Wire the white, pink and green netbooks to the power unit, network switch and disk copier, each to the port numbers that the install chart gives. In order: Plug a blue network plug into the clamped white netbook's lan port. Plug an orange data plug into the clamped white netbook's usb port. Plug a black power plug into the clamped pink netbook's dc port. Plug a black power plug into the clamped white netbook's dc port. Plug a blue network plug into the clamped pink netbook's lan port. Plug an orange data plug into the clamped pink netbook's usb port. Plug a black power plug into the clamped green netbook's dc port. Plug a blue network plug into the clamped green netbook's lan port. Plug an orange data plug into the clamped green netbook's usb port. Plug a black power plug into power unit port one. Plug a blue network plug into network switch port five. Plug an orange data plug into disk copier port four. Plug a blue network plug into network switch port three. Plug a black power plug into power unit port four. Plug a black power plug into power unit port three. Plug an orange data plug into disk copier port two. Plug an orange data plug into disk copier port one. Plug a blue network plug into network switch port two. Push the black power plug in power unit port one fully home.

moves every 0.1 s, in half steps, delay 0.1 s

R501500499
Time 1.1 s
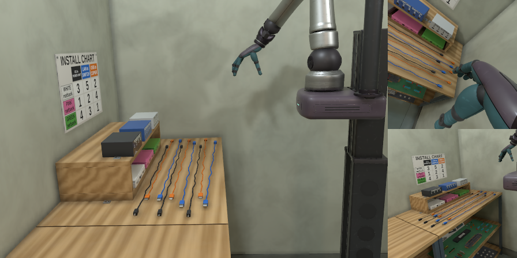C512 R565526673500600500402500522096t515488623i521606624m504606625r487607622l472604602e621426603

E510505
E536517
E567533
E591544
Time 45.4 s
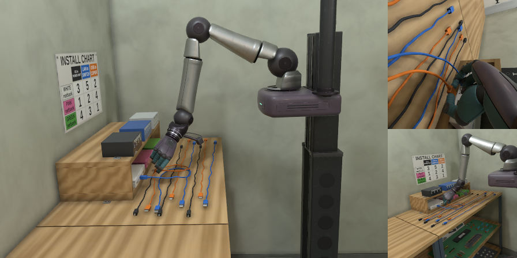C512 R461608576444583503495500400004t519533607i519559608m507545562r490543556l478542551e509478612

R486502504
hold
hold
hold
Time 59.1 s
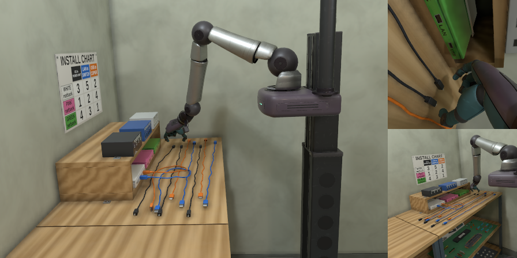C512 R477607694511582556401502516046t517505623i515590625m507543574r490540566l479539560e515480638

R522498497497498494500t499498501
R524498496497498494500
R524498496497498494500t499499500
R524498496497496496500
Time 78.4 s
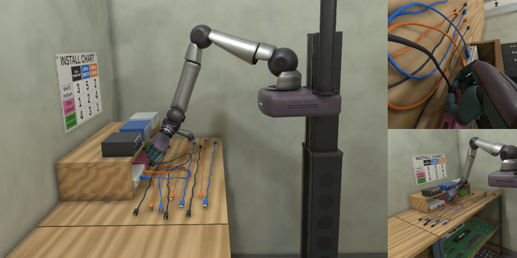C512 R454609600442582499500499400002t519534606i519557607m507545564r490543557l479542552e513483637

R492496501
R490498500
R488496500
R488496500
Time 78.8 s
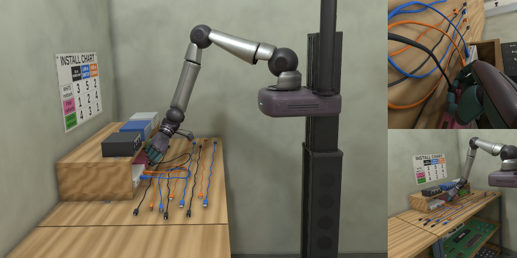C512 R454609600443582499500499400001t519535607i518557608m507545563r490543556l478542551e513483636

R486496500500502502500
R486496500
R484496500
R484496500
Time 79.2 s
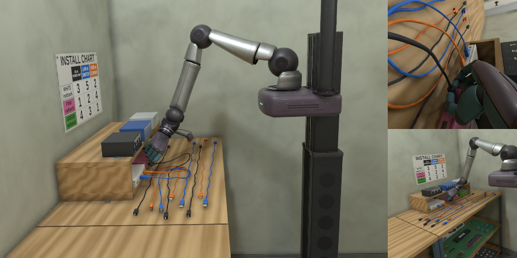C512 R453608600442582500500499400001t521535606i518557607m507545563r490543556l478542551e513483636

hold
R484496500
hold
hold
R484500502500496502500
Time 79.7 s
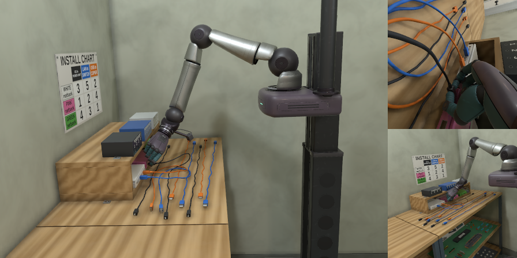C512 R453608600442582500499499400001t522535606i518557607m507545563r490543556l478542551e512483636

R484502504500492500500
R484502504500488500500
R487502506500486500500
R493500505500486500500
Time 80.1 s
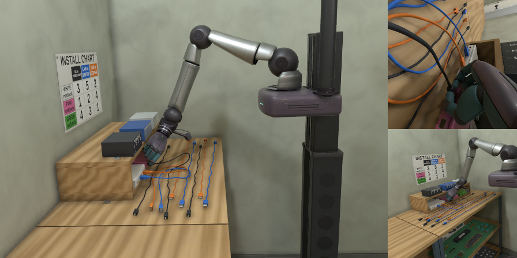C512 R452609600442582497504499400001t522535606i518558608m507545563r490543556l478542551e512484635

R493500505500486500500
R493500505500488500500
R490498504500490500500
hold
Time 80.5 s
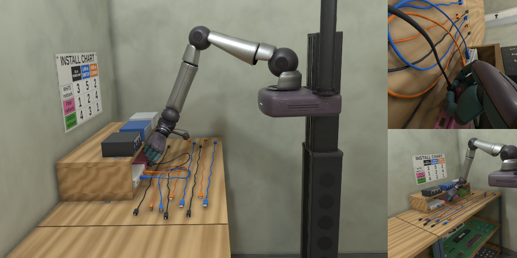C512 R452609600443582493512499401000t522536606i518558608m507545563r490543556l478542551e511485634

R490498502500500502500
hold
R490498502500504502500
R490496502500504500500
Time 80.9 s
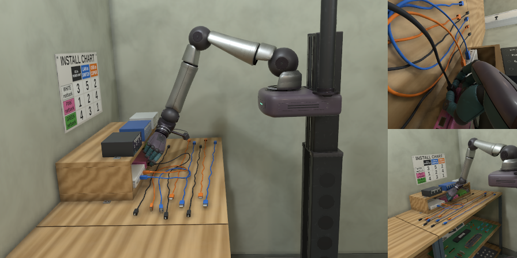C512 R452609600443582492512499401000t522536606i518558608m507545563r490543556l478542551e511485634

R490496500500504500500
R490496500500504500500
R490496500500504502500
hold
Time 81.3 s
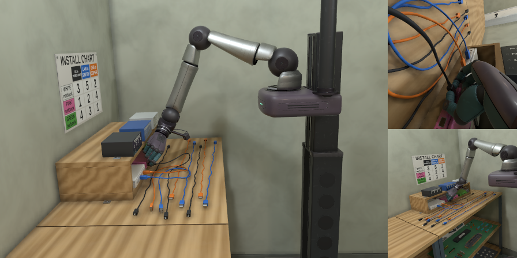C512 R452609600443582494510499400000t522536606i518558608m507545563r490543556l478542551e511485634

hold
hold
R496498501t500521486i505477484
R500498500t500508496i502491496
R502498502t500499500i500501500
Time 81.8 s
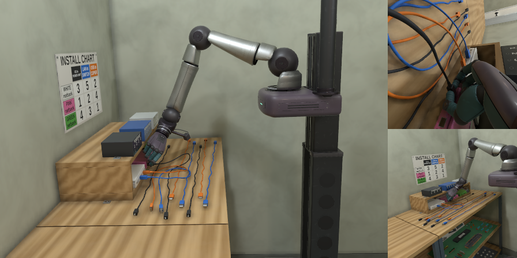C512 R452609600442581494509499400001t522536606i518558608m507545563r490543556l478542551e511485634

R502498502t500497500i499503500
R508490501t500494501i499506500
R518480501t498492502i499507500m500499505r500498503l500499504
R533470503t497495501m500499506r500499503l500499503
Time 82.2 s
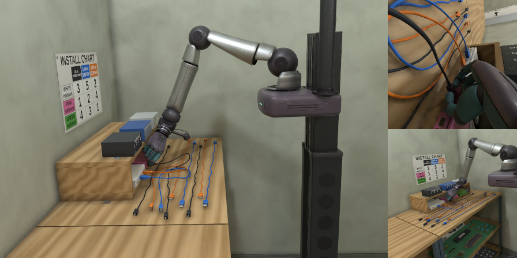C512 R452608601442581494509499400005t522533606i518561608m507545563r490543556l478542551e512484634

R548464509t497498500i500502500m500500506r500498506l501498506
R568460520t497500499m500500506r500499503l500499503
R584458534498500502500m500500505r500500502l500500503e542448538
R590462559m500499504r500500502l500500502e548454549
